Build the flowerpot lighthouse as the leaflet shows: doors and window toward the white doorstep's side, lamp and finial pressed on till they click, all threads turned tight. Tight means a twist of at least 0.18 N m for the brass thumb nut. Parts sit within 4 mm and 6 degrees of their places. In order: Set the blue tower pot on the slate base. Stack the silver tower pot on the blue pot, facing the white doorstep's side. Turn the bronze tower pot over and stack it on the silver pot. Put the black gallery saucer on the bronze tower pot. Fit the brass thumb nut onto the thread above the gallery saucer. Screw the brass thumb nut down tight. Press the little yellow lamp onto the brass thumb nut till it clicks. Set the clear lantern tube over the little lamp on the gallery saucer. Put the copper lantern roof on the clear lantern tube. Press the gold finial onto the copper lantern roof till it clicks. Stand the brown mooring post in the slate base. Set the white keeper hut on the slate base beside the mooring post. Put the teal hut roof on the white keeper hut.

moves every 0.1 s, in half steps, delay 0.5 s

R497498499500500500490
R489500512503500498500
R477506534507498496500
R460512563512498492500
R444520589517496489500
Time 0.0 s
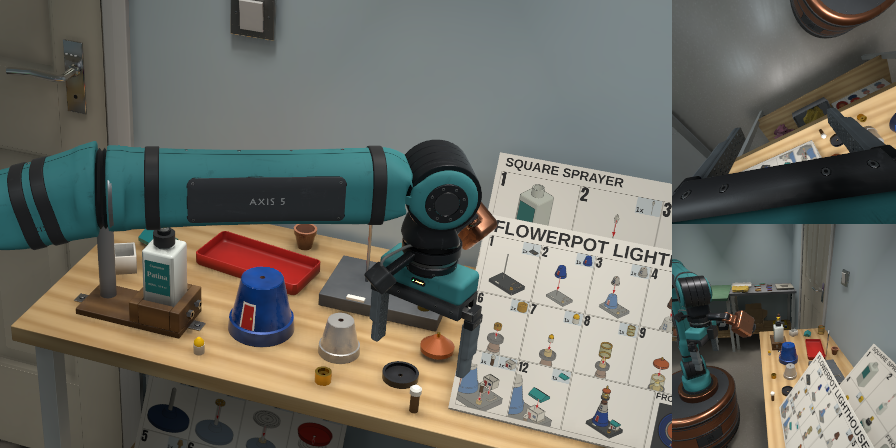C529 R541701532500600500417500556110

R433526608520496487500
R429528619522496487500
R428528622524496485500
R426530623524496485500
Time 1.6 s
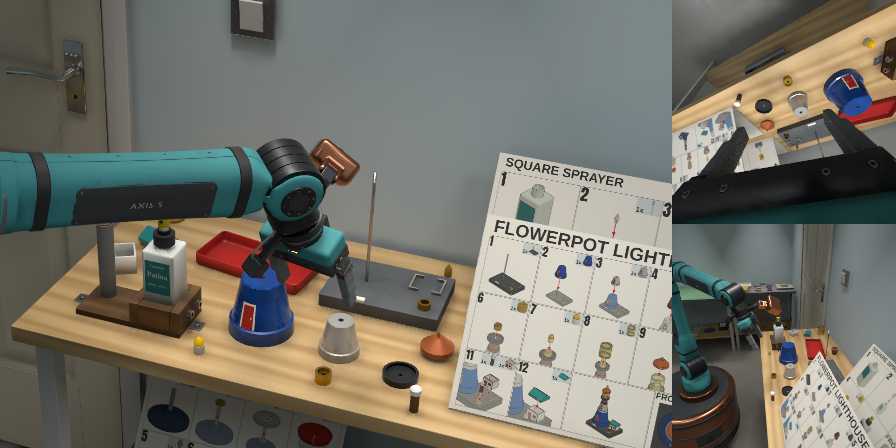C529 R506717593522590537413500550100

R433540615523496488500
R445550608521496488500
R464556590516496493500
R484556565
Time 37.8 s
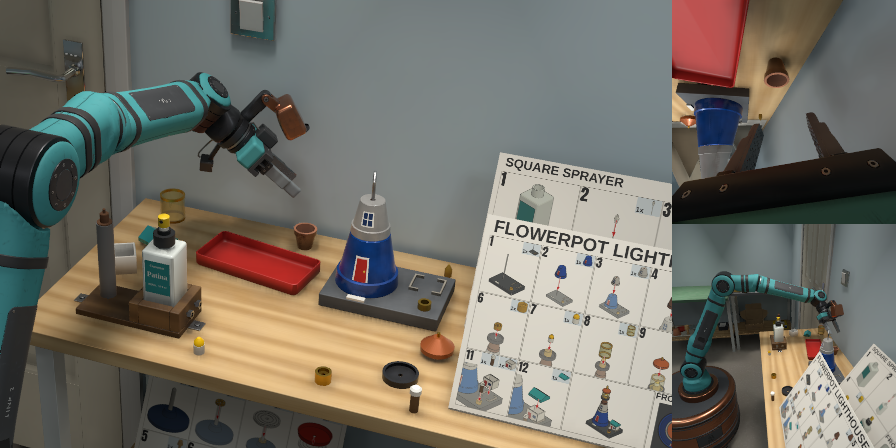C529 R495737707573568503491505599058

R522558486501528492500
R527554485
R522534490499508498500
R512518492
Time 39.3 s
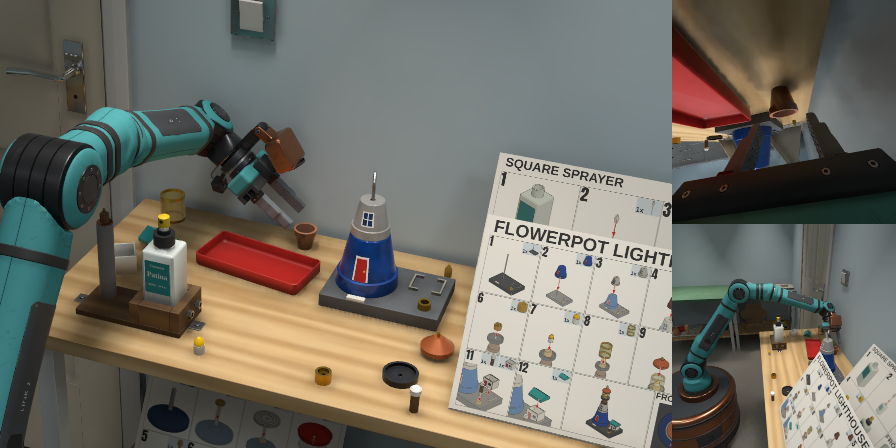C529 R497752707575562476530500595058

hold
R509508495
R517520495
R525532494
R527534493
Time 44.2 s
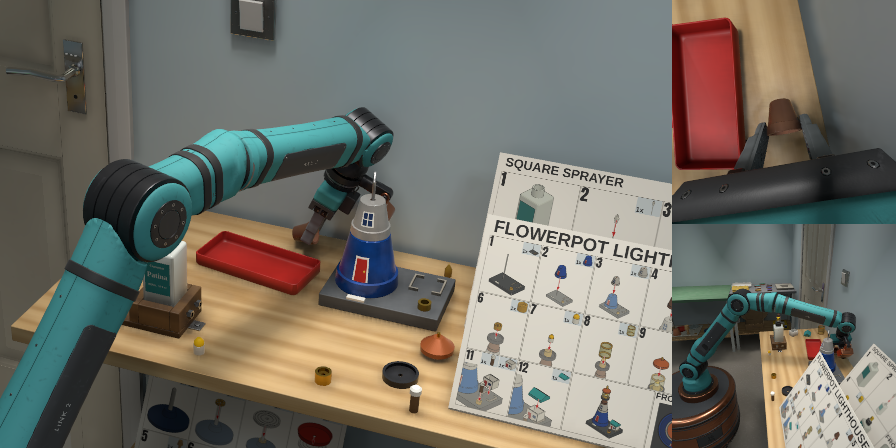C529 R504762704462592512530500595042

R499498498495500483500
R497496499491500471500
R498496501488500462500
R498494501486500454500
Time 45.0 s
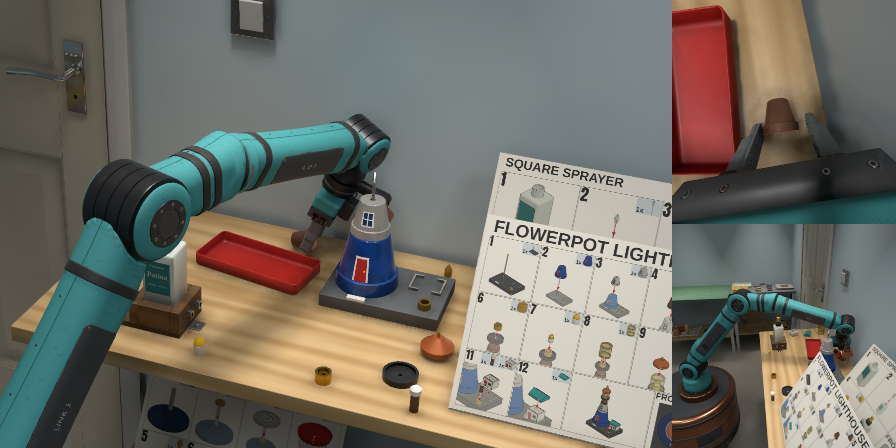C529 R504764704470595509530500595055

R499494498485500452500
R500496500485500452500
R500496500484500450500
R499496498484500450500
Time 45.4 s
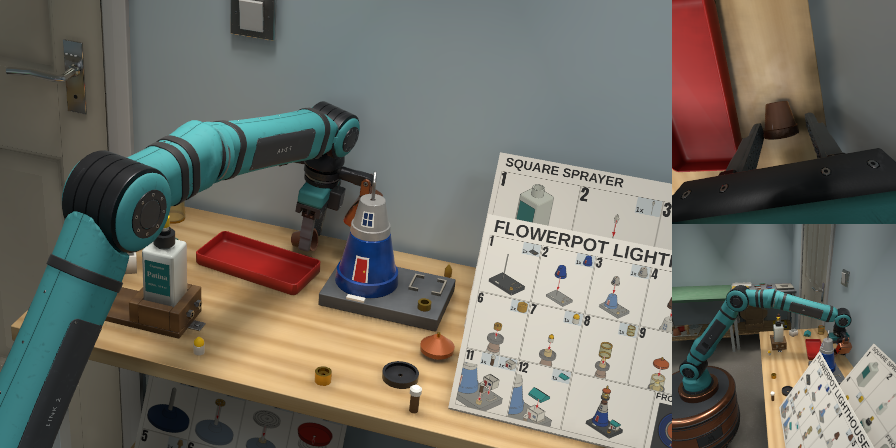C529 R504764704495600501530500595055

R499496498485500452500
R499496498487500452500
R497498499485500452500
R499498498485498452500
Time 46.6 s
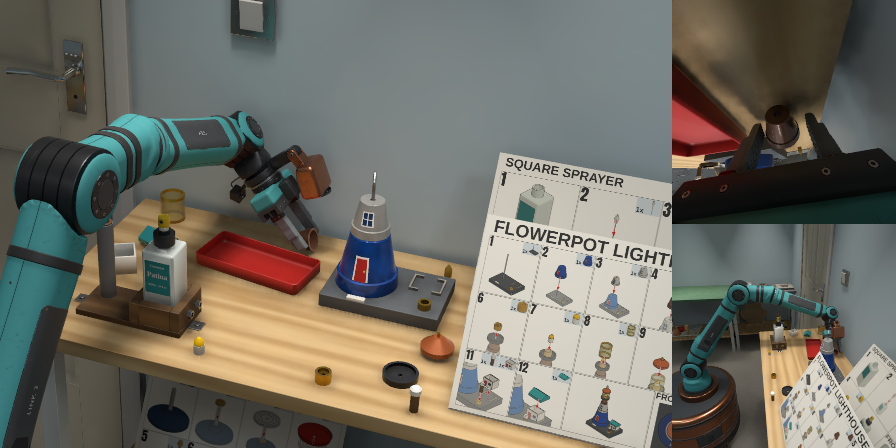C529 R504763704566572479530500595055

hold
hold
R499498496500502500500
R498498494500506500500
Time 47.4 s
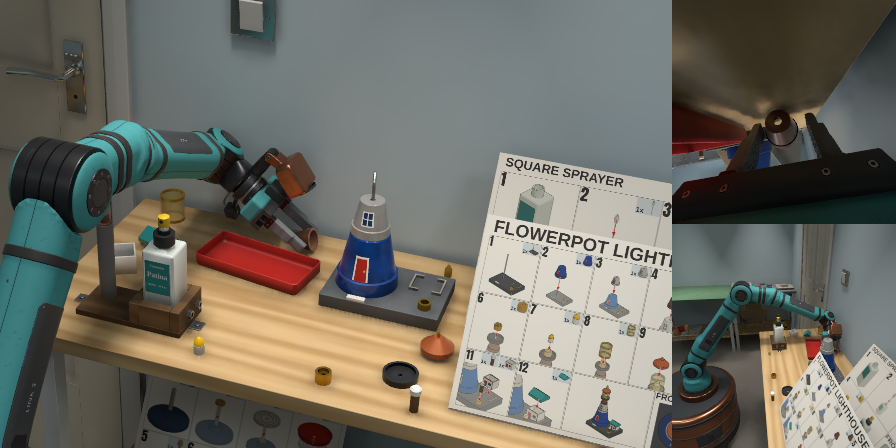C529 R504763704577559475531500595055

R499498496500502500500
R499498498500502500460
R499498498500500500460
R501496497500500500460
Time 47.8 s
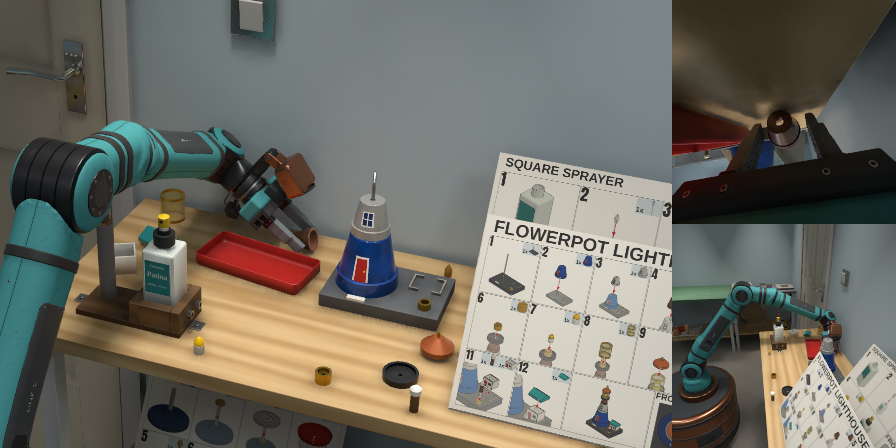C529 R504763704576559472534500594055

R501496497500500500490
R501496497500500500490
R499498498500500500490
hold
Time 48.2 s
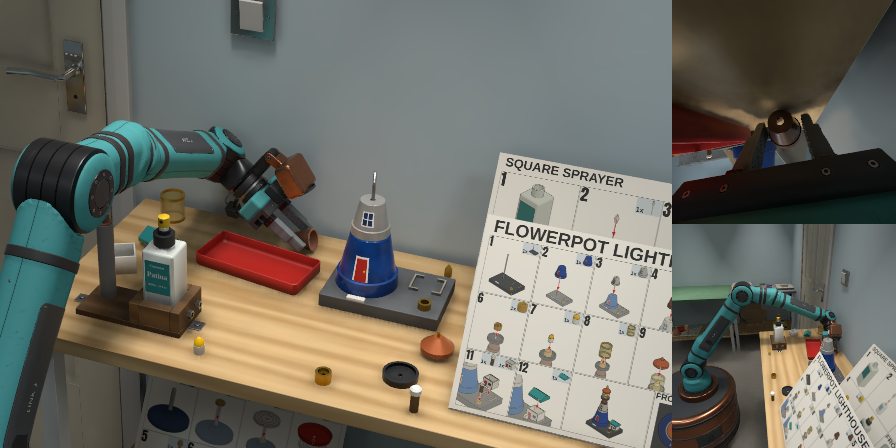C529 R503763704576559471535500594041

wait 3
R501474497
R500450496503500501500
R500422487507504508500
R496406478512508515500
R494404468518512525500
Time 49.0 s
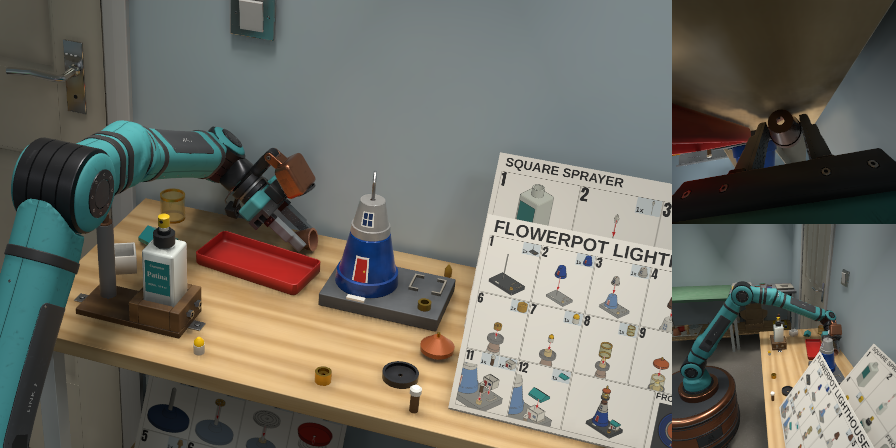C529 R503763704576559471535500594041

R493408460523516532500
R492410456525518535500
R491412456527518536500
R490412456527518538500
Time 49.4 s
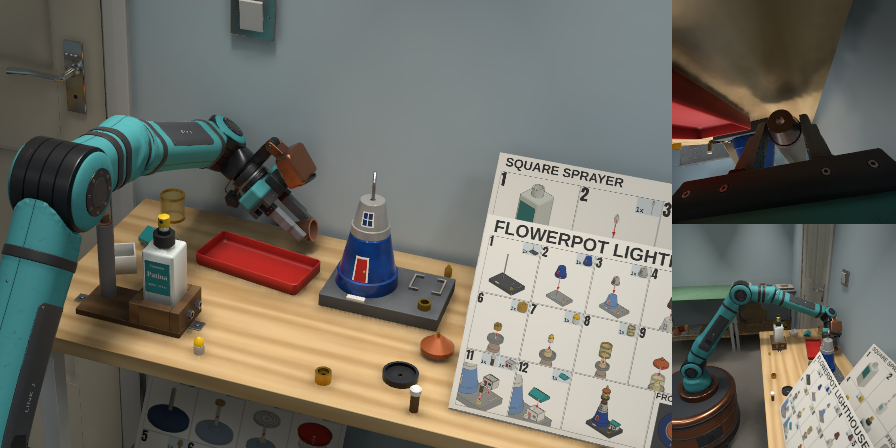C529 R503756703574561472536499593041

R489412456526518538500
R488412457527518540500
R488412456528518539500
R488410455527518540500
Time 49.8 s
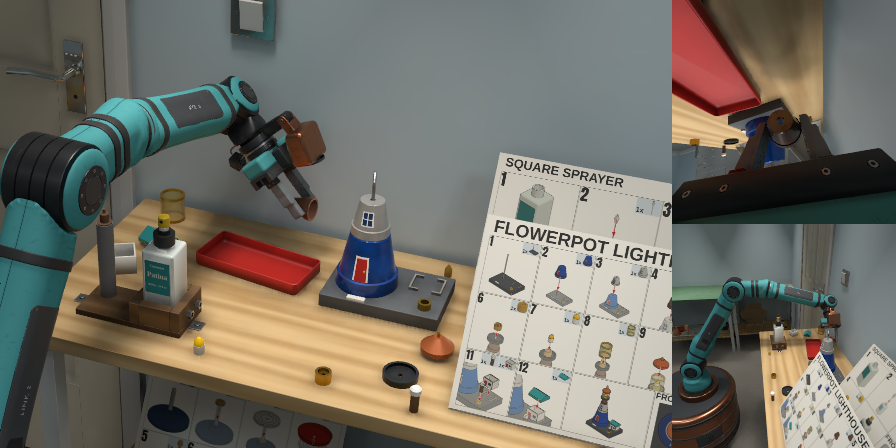C529 R502740696559577475545494589041

R489410455527518537500
R489408457527518537500
R489410458526518538500
R489410458529518539500
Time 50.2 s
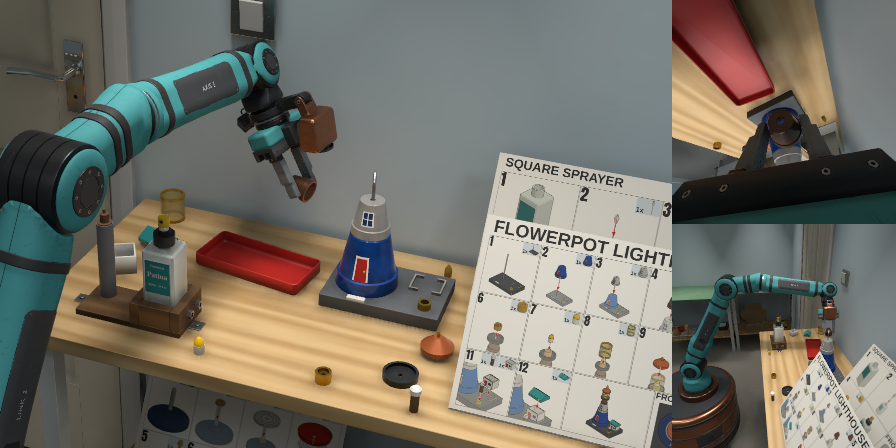C529 R500729691541589481554493584041

R492414457528518539500
R495416456529518538500
R499418453529518536500
R505426452529518536500
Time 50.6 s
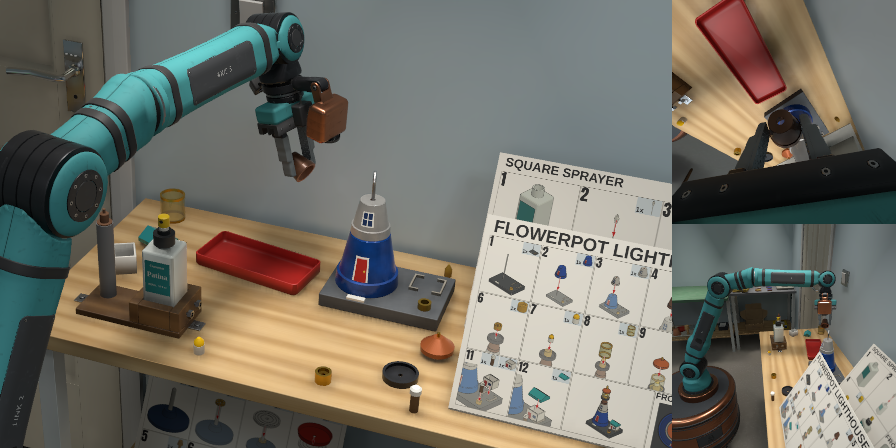C529 R499715684520598492564493577041

R512434449531518534500
R525450447533520532500
R541468448535520529500
R556484458536520528500
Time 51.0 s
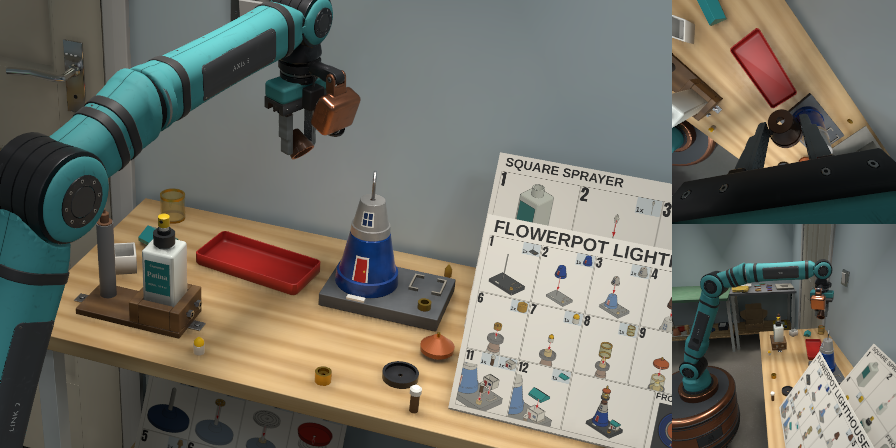C529 R497702677500600507572495569041

R569494471538520526500
R578502486539520525500
R584504495541520522500
R588506505540520522500
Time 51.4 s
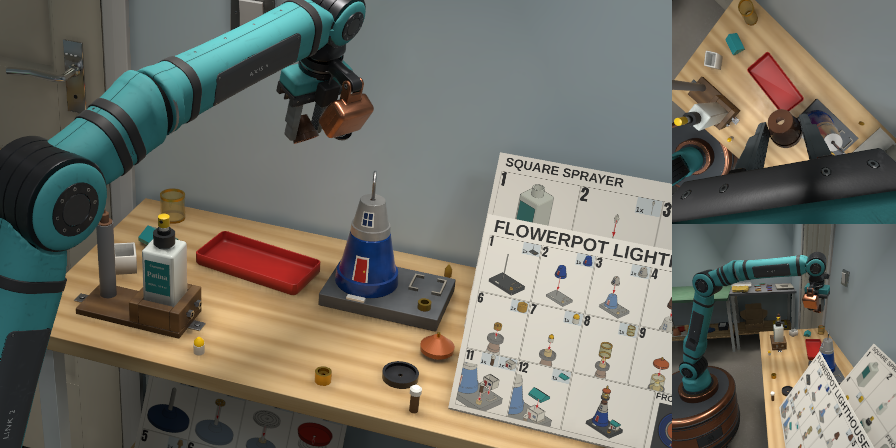C529 R500692670483595525580499560041

R589510510539520520500
R584528514535520519500
R571546511530518515500
R548566507522512510500
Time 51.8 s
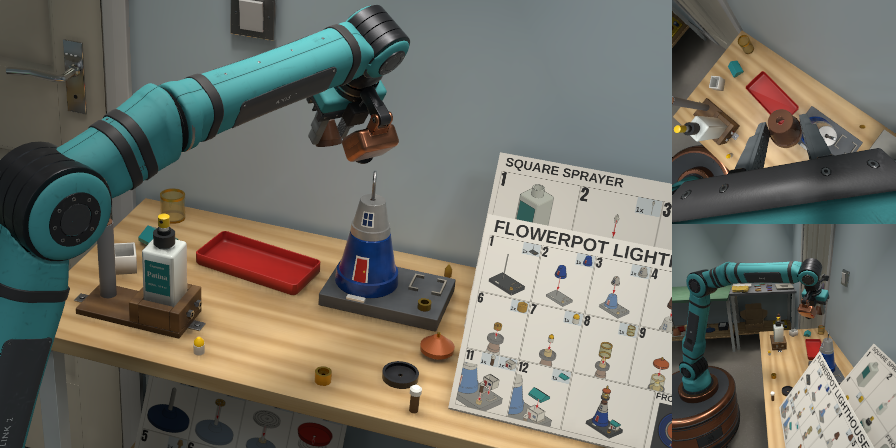C529 R511692665473585546586499551041

R526574505
R510572502
R500562500
R498542499
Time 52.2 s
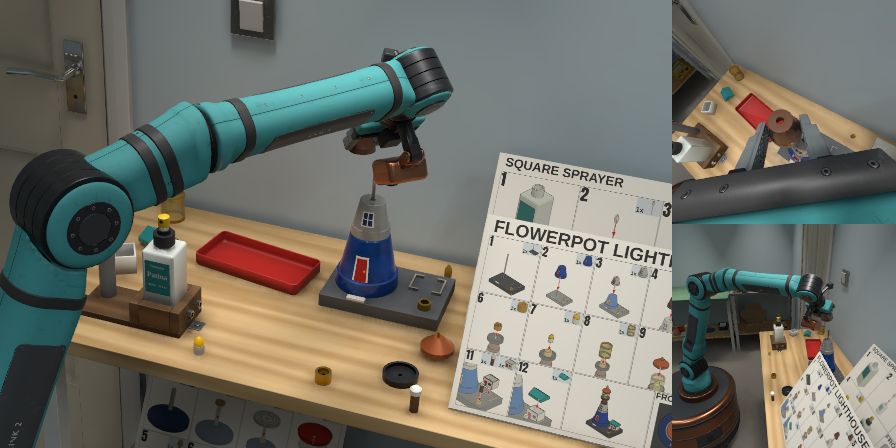C529 R526696667470569566591500541041

hold
R496506498500500500500
hold
hold
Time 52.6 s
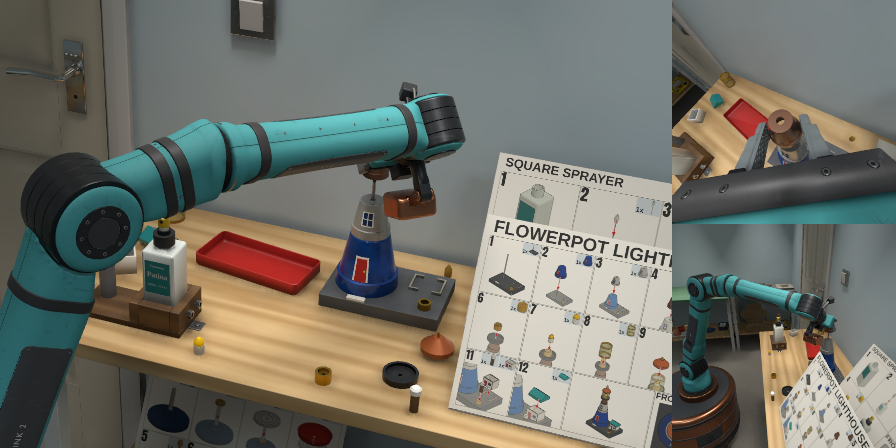C529 R530707668470564571592500538041

hold
hold
hold
R495498502
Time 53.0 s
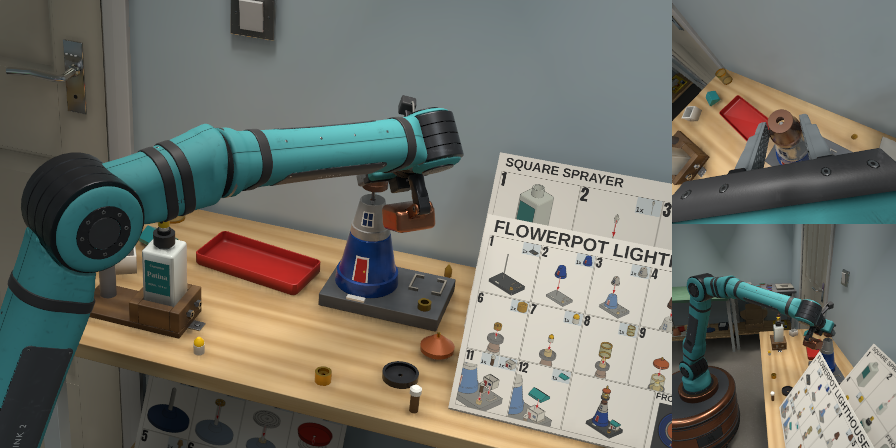C529 R530710668470564571592500538041

hold
hold
R496496500
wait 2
R496504498
R496512498
R496516498
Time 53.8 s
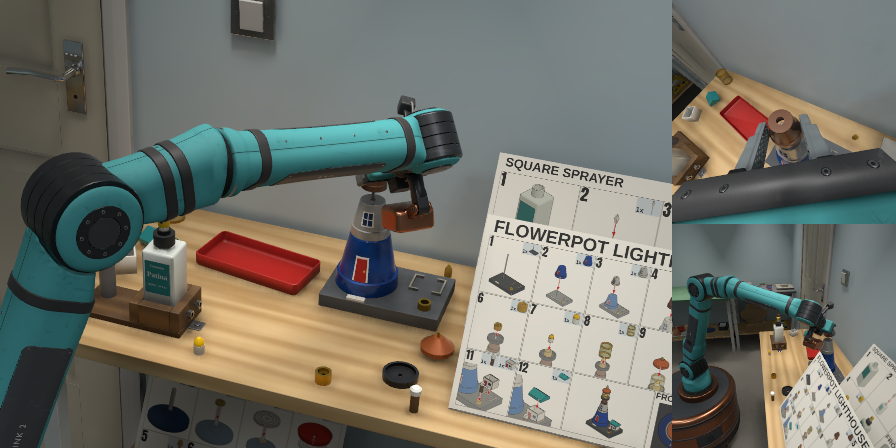C529 R529711668470564571592500538041

R498518499
R498518499
R498518499
R496516498
R496514498
R496510498
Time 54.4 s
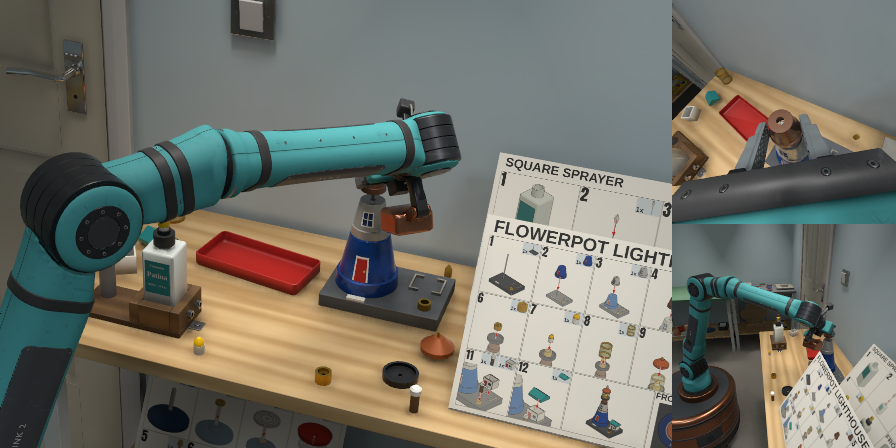C529 R529712668470564571592500538041

hold
hold
hold
R497498501500500500512
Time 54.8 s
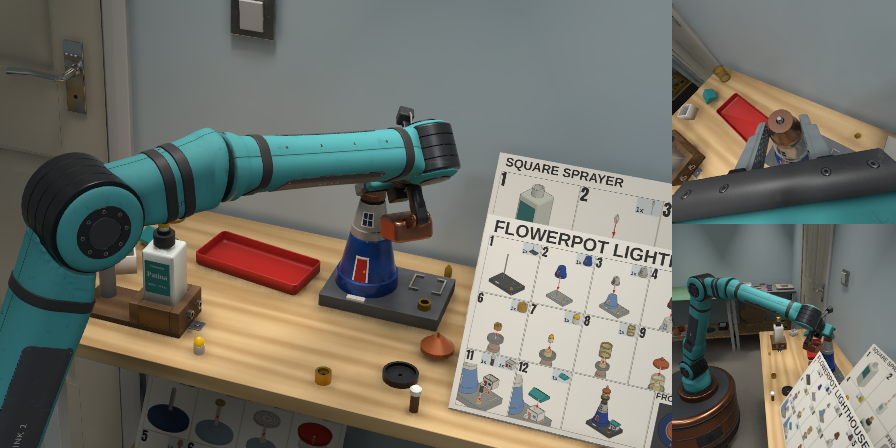C529 R529716668470564571592500538041

hold
hold
hold
hold
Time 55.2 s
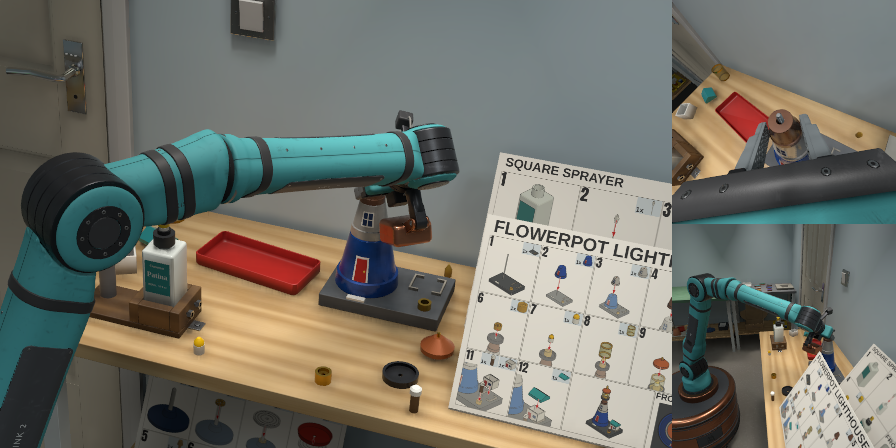C529 R529717668470564571592500538041

hold
R504478486
R508458475
R514438462
R515426454498500499527
R517422444497496497500
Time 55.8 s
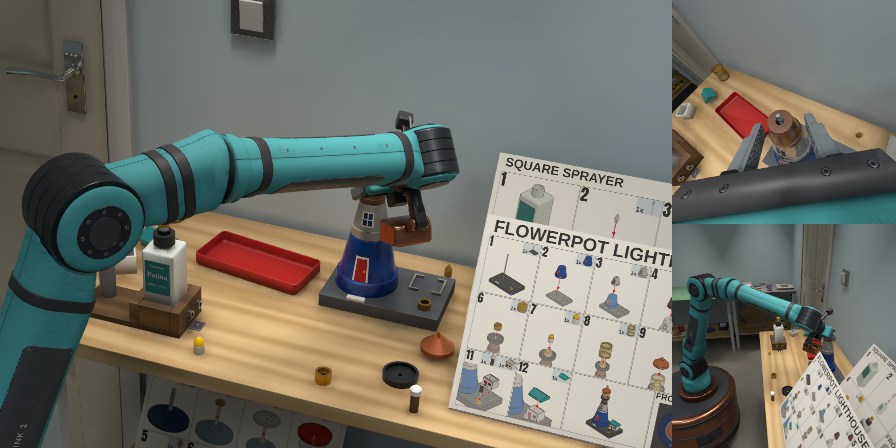C529 R529717668470564571592500538053

R515422437495492496500
R510440430489480491500
R504462425481472488500
R500482423478464485500
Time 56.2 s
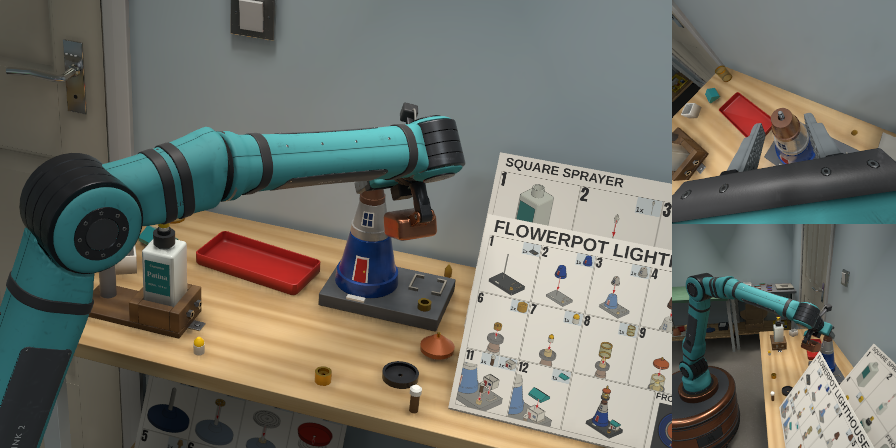C529 R531709664471564571592500538063

R498494425475460483500
R497498425475458483500
R496500426474458481500
R496502425475458479500
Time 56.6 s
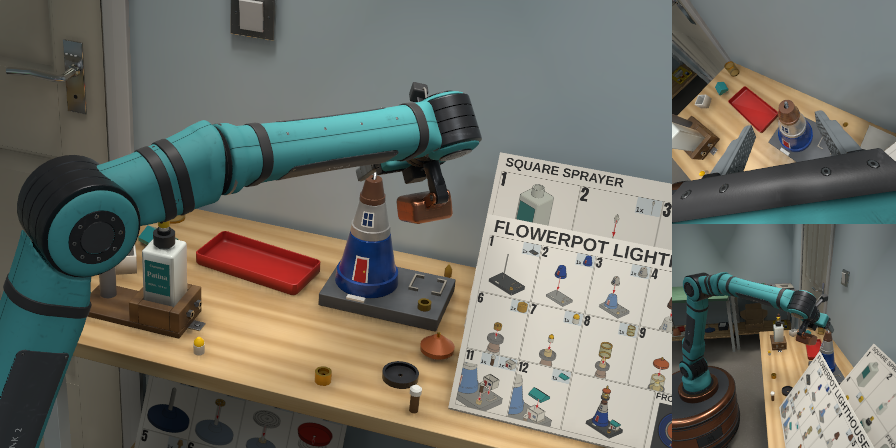C529 R534699653468569565589499546080

R497502425477458478500
R499504425478456477500
R500506428479456475500
R501512433482458473500
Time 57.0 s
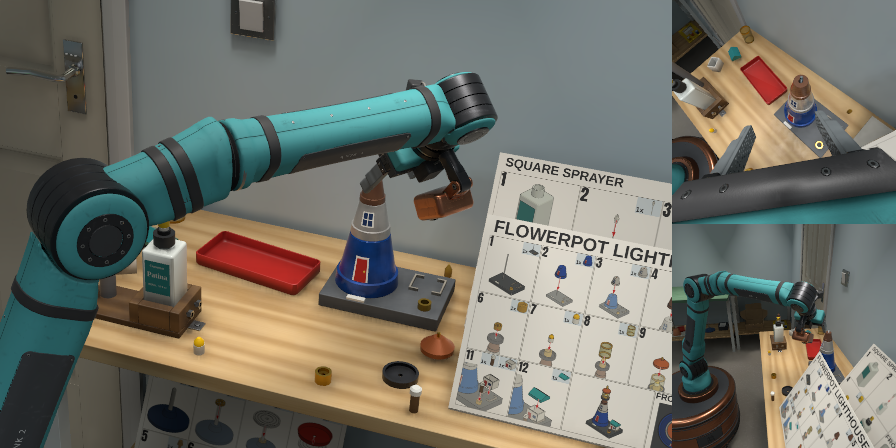C529 R534699641462580548577498564080

R501520442487458472500
R502532448492458469500
R503540457494458469500
R503546462496460466500
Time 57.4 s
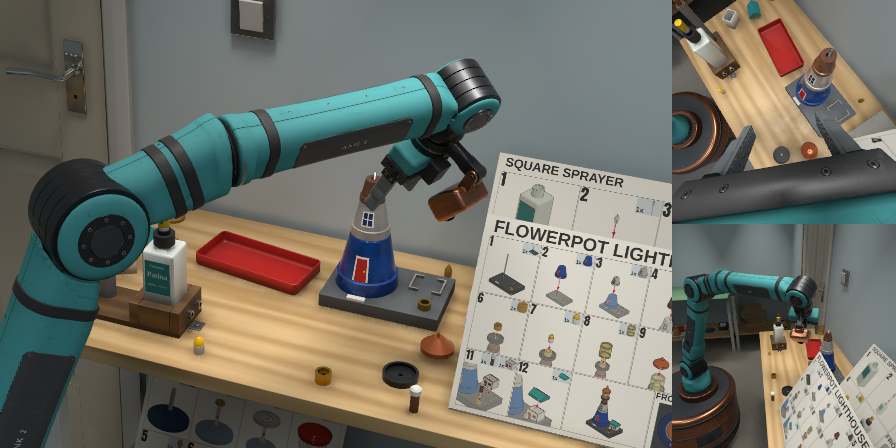C529 R534700631464588531562498578080

R505550465498460466500
R504554471500460466500
R505556474502460466500
R505558476502460467500
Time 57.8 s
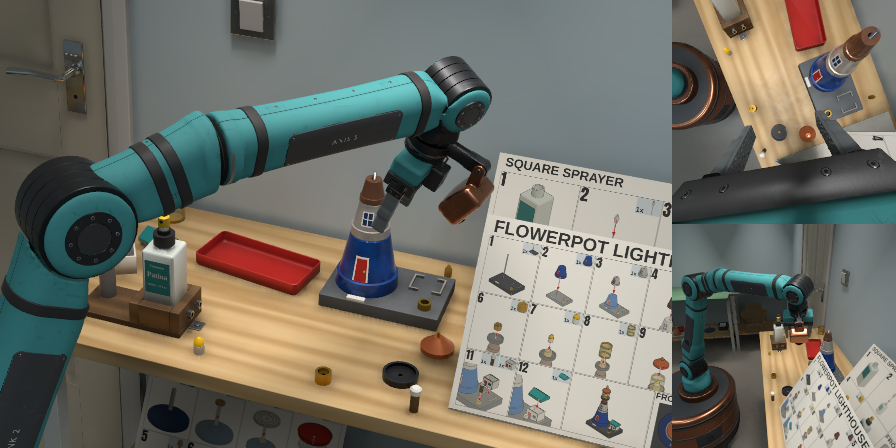C529 R535705621473595517540495592080

R504558477504460467500
R504558477504460465500
R505558478504460466500
R504558480504460466500
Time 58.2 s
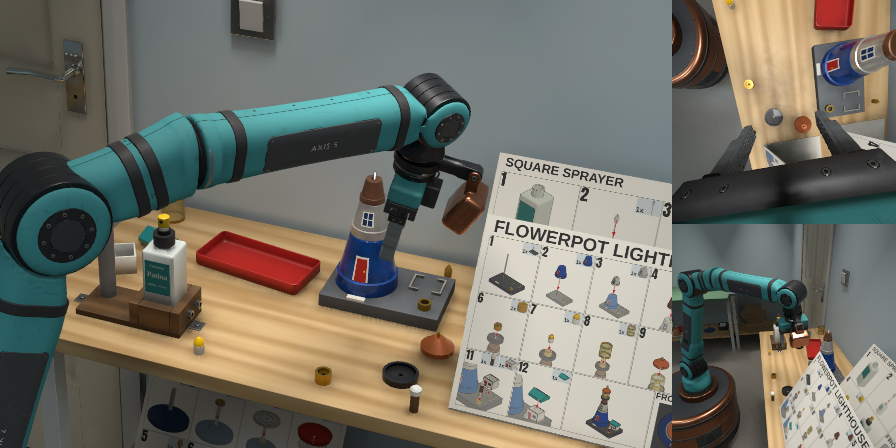C529 R536713616488598513517490598080

R503560480504462466500
R503558480505462466500
R504558480505462466500
R503556480505460466500
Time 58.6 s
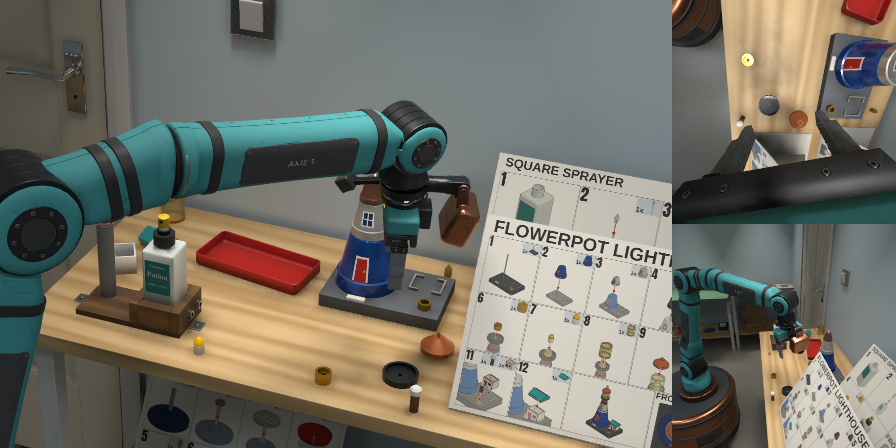C529 R537723613503599514493486599080

R504558480505460466500
R504556480505460465500
R504558482505462465500
R506568485504464468500
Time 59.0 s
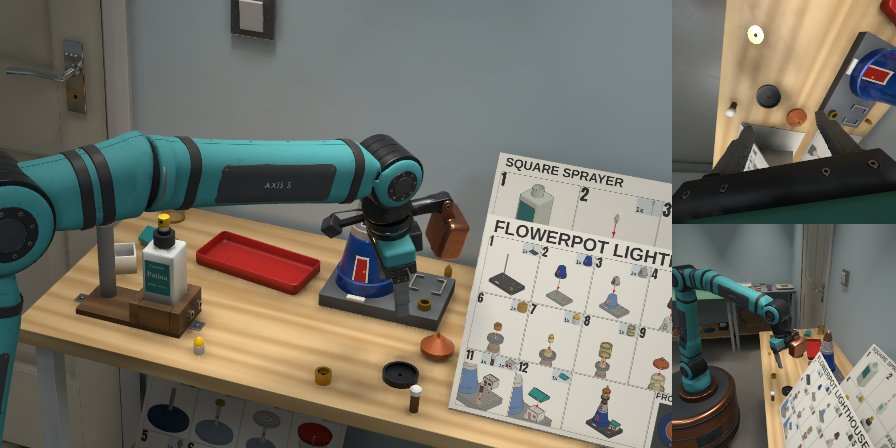C529 R538733610517597518469488594080

R508574491503468472500
R511576498502476480500
R512566504
R509544505501494493500
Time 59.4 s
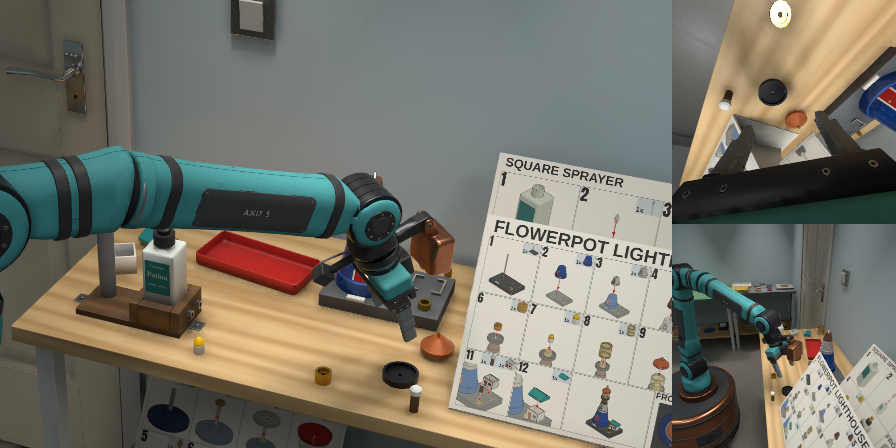C529 R539741607528593525450492586080

R505522504
hold
hold
hold
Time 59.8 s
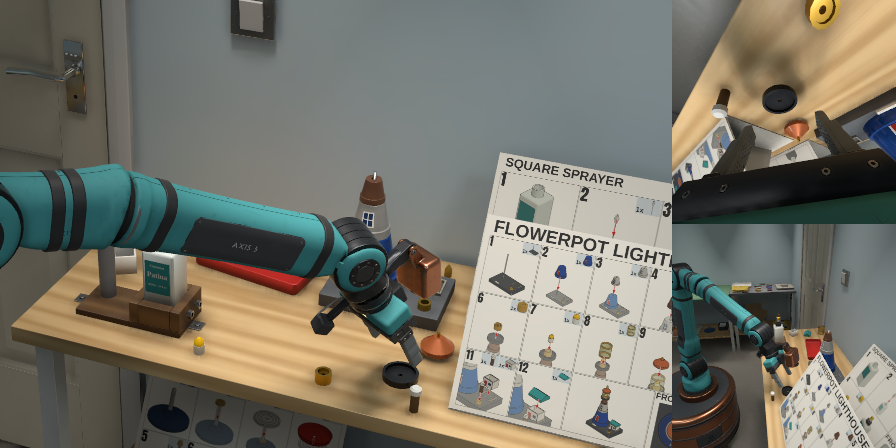C529 R541753606536588532436499576080

hold
R502514504
R506530508
R511540509
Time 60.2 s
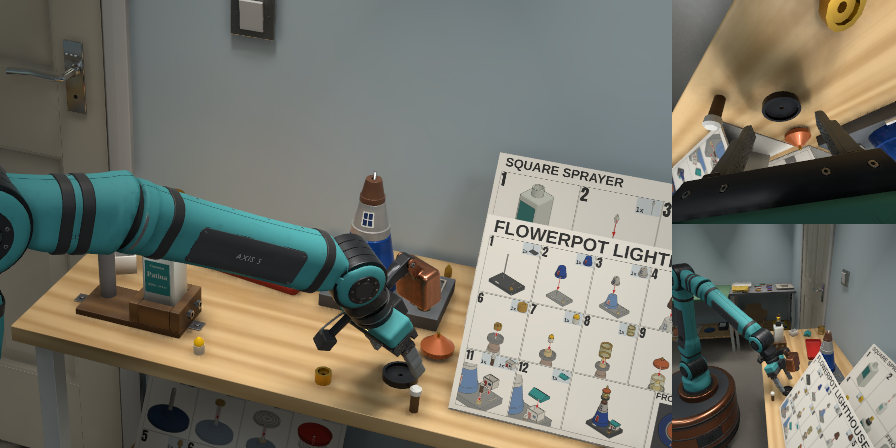C529 R542758607538587533434500575080

R509538508500500500492
R506524505
hold
R499504502
hold
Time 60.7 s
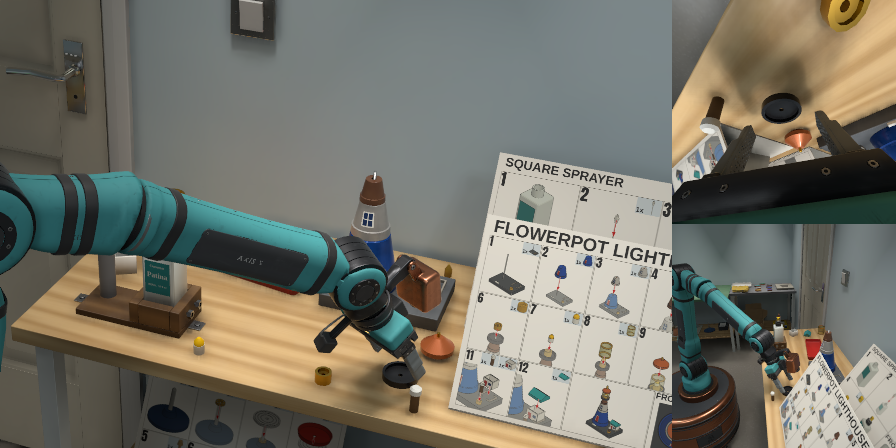C529 R543761607538587533434500575080

R497500500500500500460
R500498500500500500460
R498498499500500500460
R498498499500500500490
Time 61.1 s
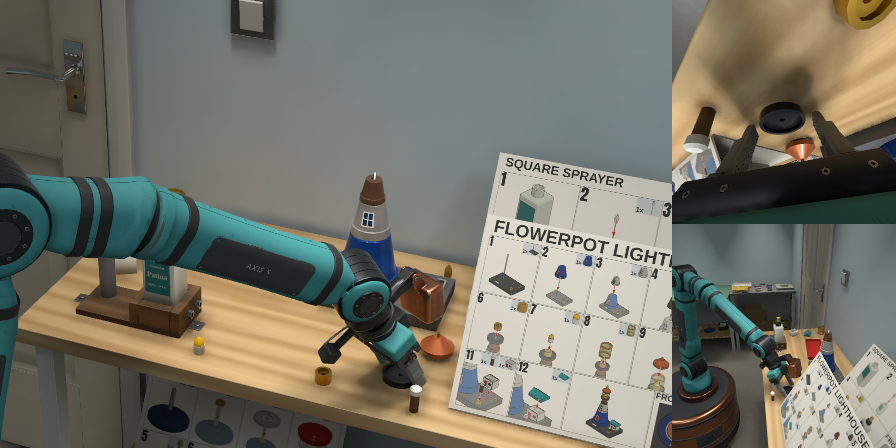C529 R544765608538587533434500575072

R497498500500500500490
R497498500500500500490
hold
hold
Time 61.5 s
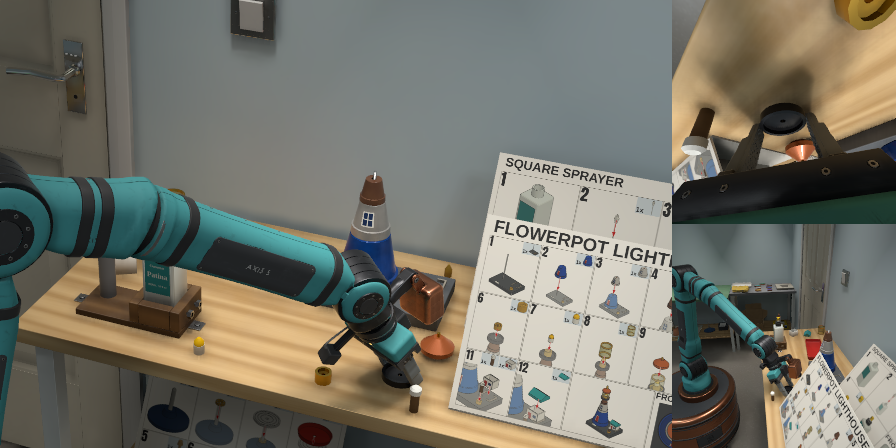C529 R544765608538587533434500575057

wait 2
R497474500
R497448503
R494418516
R491398532
R486388556
R484382573500498500500
R481382586
R478382592
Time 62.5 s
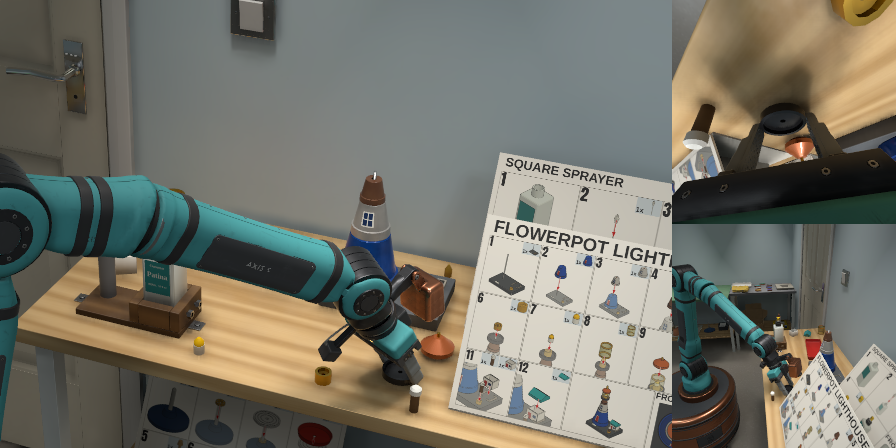C529 R544763609537587533434500575057

R476384594
R476384594501498498500
R476386596
R476386599
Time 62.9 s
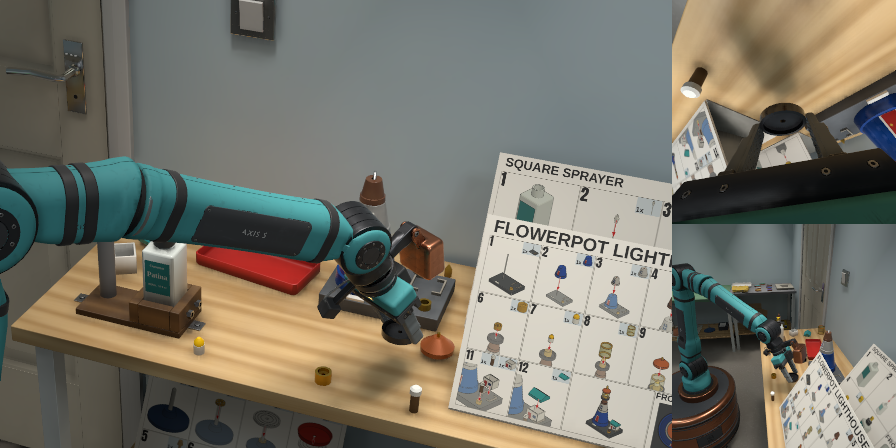C529 R542747616537587532434500575057

R475388601
R476390602
R475392603
R475396603
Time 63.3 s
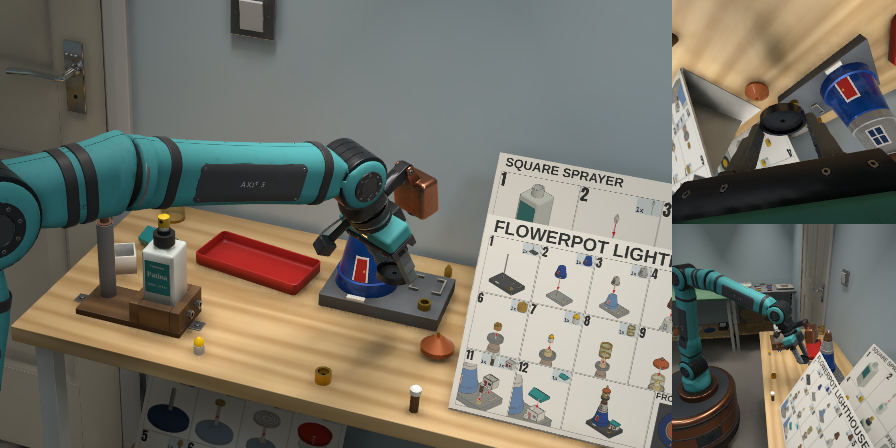C529 R539726632537587533434500575057

R475418603501498501500
R476442596
R483484570
R488516543
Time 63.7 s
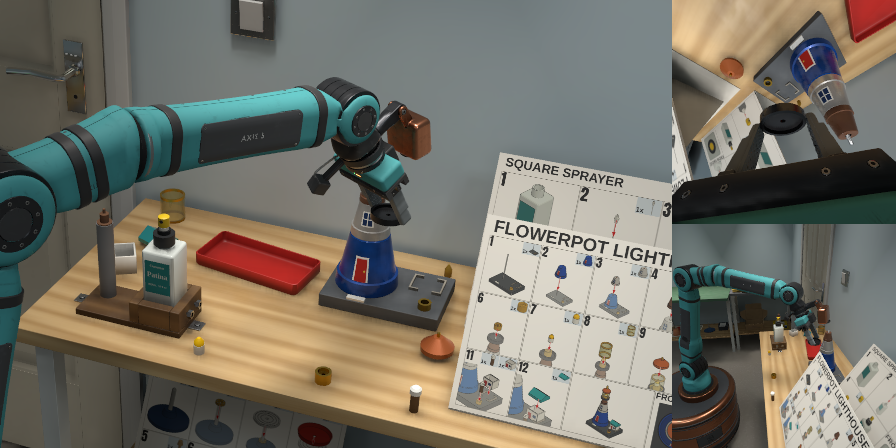C529 R536709648537587533433500575057

R494526519
hold
hold
hold
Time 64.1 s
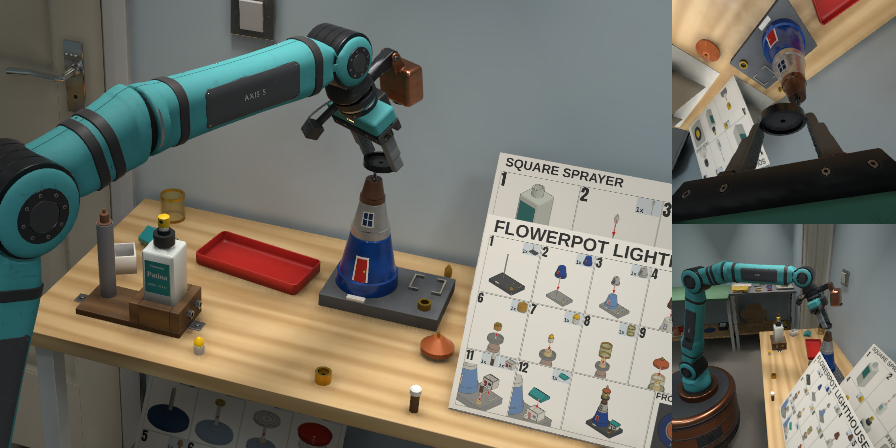C529 R532697663537587533433500574057

hold
hold
hold
R497508497499500499500
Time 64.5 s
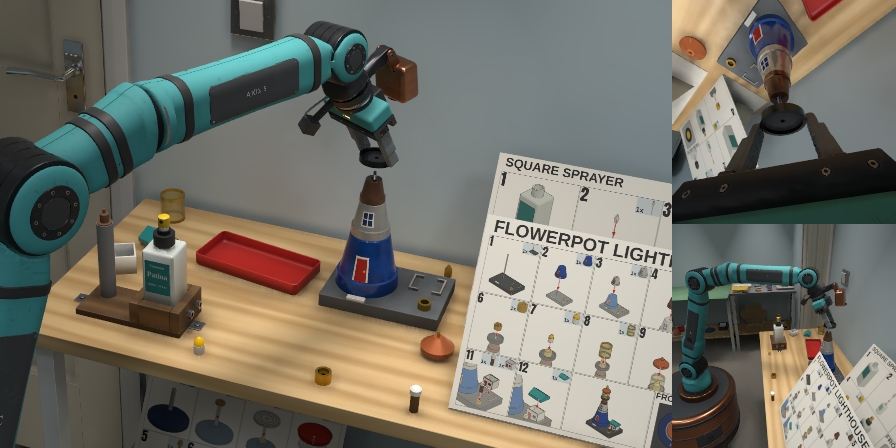C529 R531700668536587534433500574057

R497518494
R497524494
R496522496
R497520497
R497518497
R499518499
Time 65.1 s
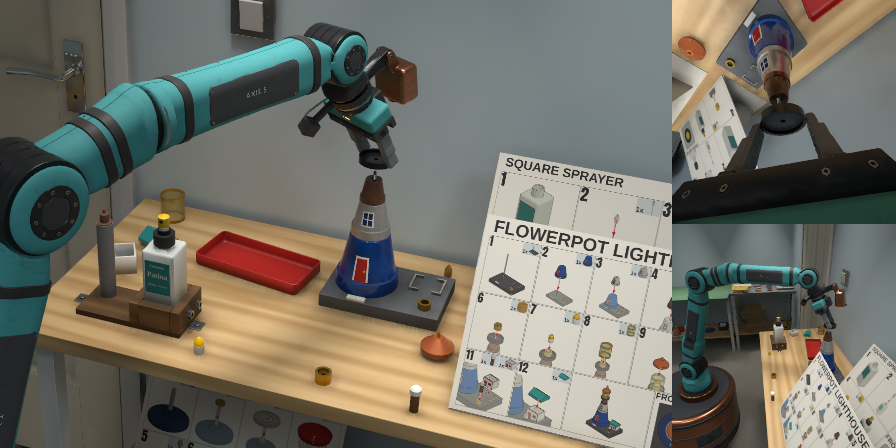C529 R531701668537587533433500574057

R499516499
R499510499
hold
hold
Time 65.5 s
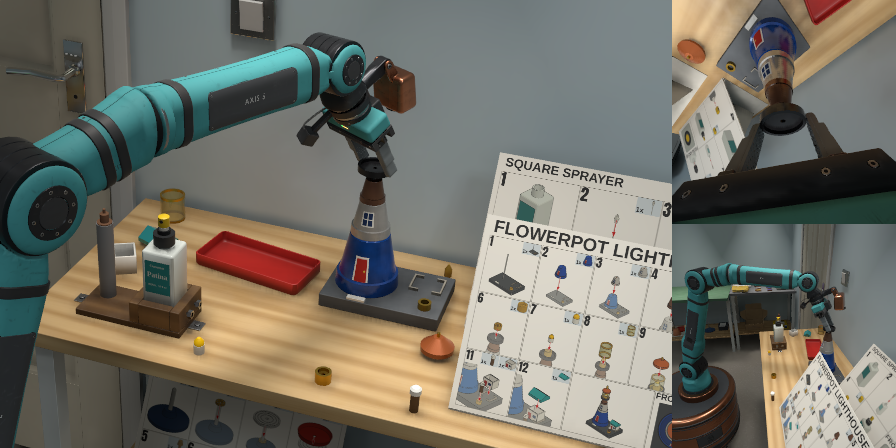C529 R531705668537587533433500574057

hold
hold
R499498499500500500512
hold
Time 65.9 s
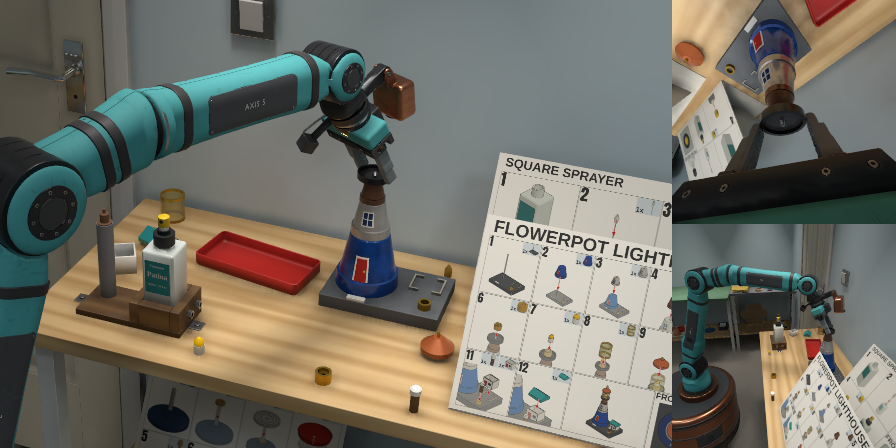C529 R531708668537587533433500574057

hold
hold
hold
hold
R491476495
